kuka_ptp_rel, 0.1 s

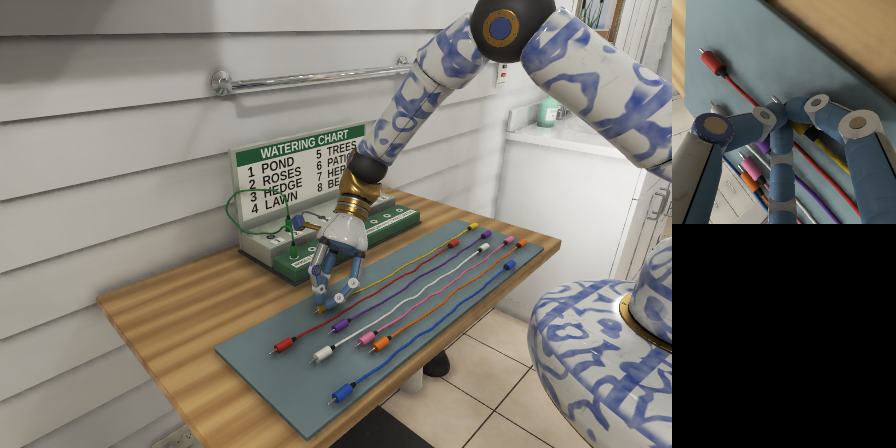R joints -30 48 -14 95 60 62 63, 458 319 32, -28 58 -76, 1 -79 -61, 3, tips 0 -5 146, 10 4 147, -11 4 146. Torso joints 516. Base. Camera -53 631 446, 76 -50 -42, -56 -83 -1

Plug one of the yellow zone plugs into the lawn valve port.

PTP_REL {A1 0.03, A2 -1.71, A3 0.94, A4 3.07, A5 2.65, A6 -4.30, A7 -4.99}
GRIP(0.0)
